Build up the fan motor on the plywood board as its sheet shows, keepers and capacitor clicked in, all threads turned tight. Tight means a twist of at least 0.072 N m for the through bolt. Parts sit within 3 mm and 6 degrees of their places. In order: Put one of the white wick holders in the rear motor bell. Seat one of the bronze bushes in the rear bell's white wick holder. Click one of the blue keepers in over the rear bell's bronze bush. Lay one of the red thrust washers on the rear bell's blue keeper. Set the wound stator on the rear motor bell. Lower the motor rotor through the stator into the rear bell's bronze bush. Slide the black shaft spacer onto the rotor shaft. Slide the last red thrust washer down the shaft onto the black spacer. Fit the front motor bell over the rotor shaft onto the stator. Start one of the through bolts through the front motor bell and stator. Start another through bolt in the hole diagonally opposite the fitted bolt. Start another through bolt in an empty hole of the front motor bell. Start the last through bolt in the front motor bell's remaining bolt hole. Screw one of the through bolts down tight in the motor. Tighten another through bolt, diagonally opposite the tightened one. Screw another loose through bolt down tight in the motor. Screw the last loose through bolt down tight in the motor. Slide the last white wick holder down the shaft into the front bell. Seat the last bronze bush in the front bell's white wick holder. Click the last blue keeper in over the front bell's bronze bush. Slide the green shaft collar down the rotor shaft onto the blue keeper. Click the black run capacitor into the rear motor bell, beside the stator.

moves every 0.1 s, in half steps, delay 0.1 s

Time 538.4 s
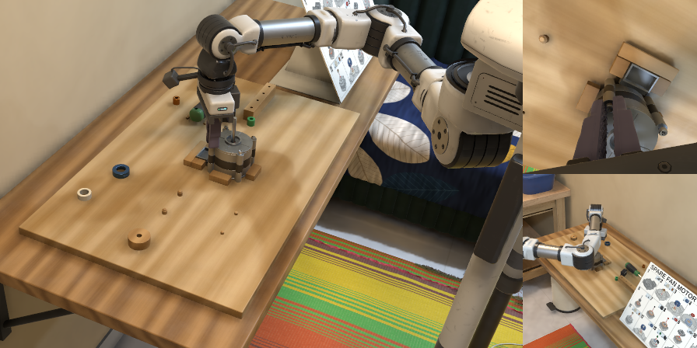C537 R494700541500600500470500595009e575650581

hold
R500500500500508500500
R500500500500550500500
R500500500500594500500
R500500500500616500500e500498500
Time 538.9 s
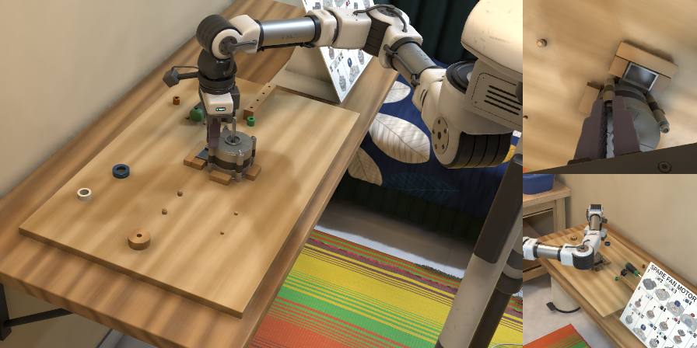C537 R494700541500600500484500599008e575649581

R500500500503622501500
R500500500503624501500
R500500500500622500500e500496500
R500500500500622500500
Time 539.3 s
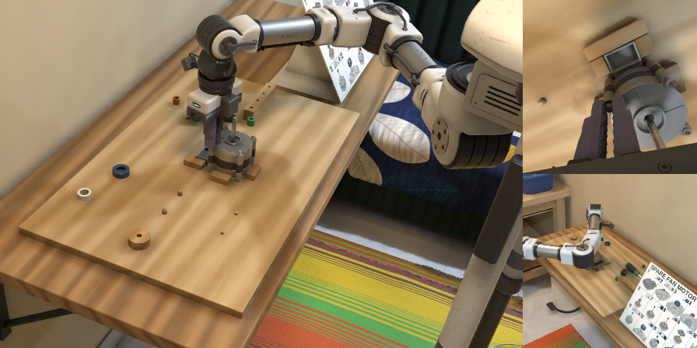C537 R494700541500600501565499576008e575648581

R500500500501622502500
R500500500503622501500e500494500
R501500502500624500500
R501500502500624500500
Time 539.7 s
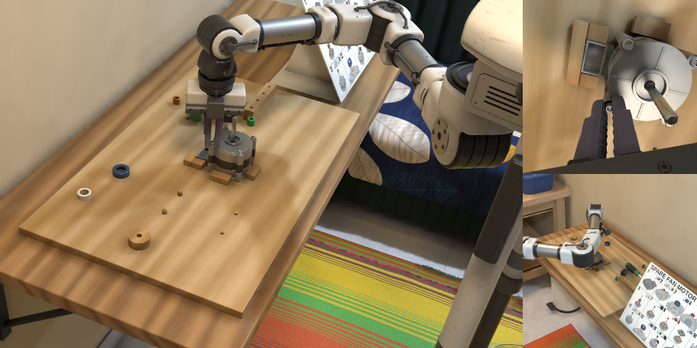C537 R494700541500600500600500498008e575647581

R501500502500622500500
R501500502502622499500e500494500
R501500502502622499500
R501500502502622499500
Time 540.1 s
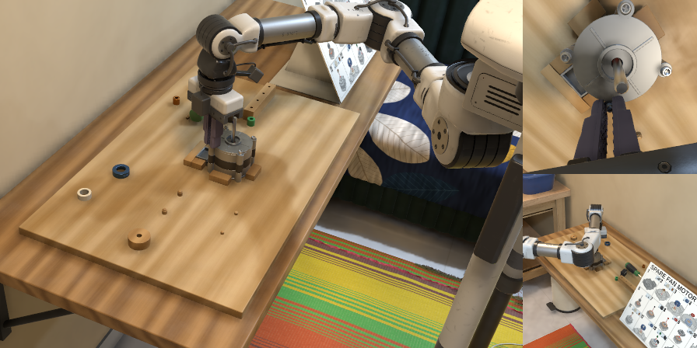C537 R494700541500600500561500421008e576646581

R501500502503622501500
R501500502503624501500
R503500501500624500500e499492498
R502500499500622500500
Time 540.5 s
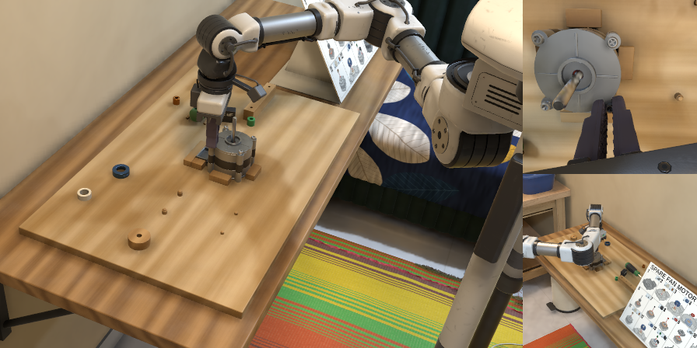C537 R494700541500600500476500403008e576644581

R500500500502622499500
R500500500502622499500e500492500
R500500500502622499500
R500500500500622500500
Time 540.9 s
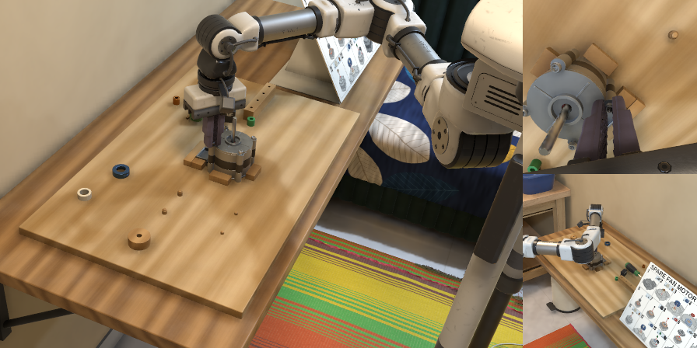C537 R494700541500600500410500457008e576642581

R500500500501624502500
R500500500503624501500
R500500500500614500500
R500500500500572500500
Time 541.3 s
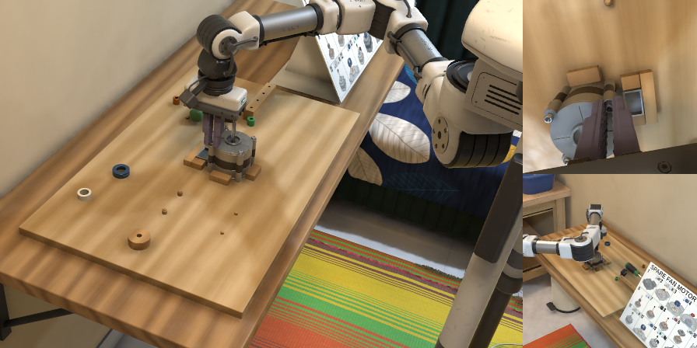C537 R494700541500600500410500544008e576639581

R500500500500528500500e500500500
hold
hold
R500500500500500500510
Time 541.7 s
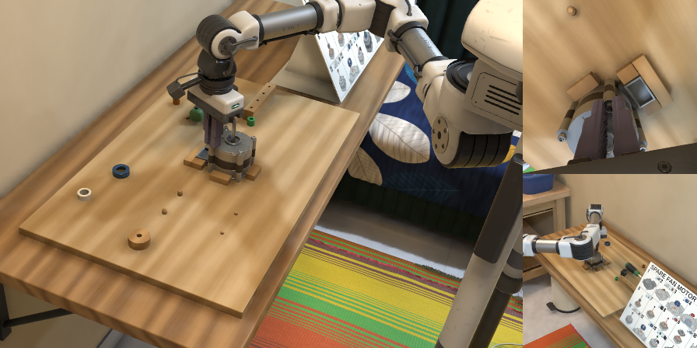C537 R494700541500600500429500570008e576638581

R500500500500500500506
hold
hold
R500500500500492500500
R500500500500450500500
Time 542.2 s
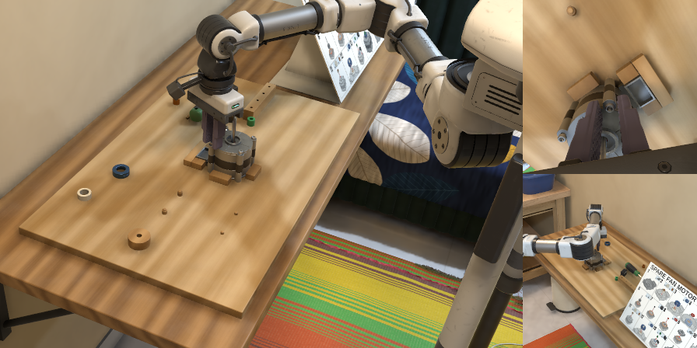C537 R494700541500600500429500570017e576638581

R500500500500406500500
R500500500500382500500
R500500500500378500500e502518503
R500500500499378498500
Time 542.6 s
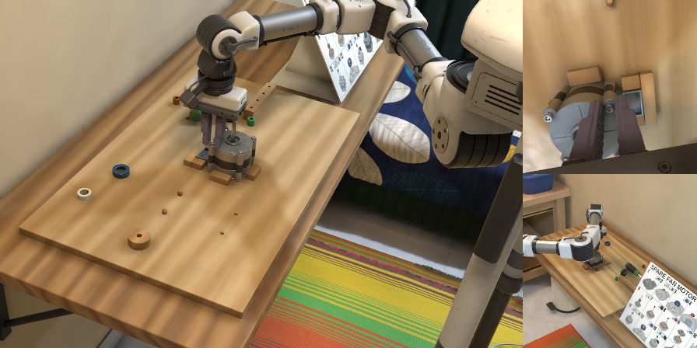C537 R494700541500600500402500521014e576639581

R500500500499378498500
R500500500500378500500
R500500500500378500500
R500500500500378500500e501516502
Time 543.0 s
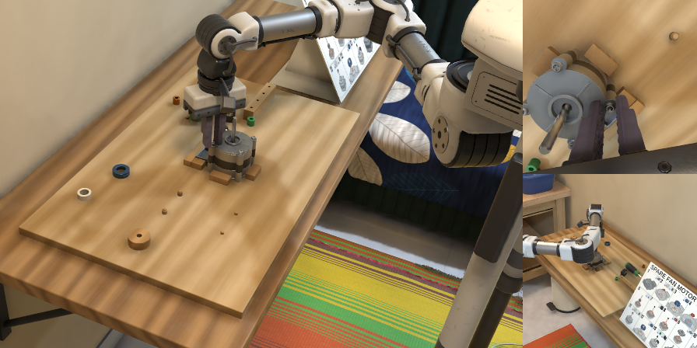C537 R494700541500600500422500437014e576642581

R500500500500378500500
R500500500500378500500
R500500500500378500500
R500500500499378498500
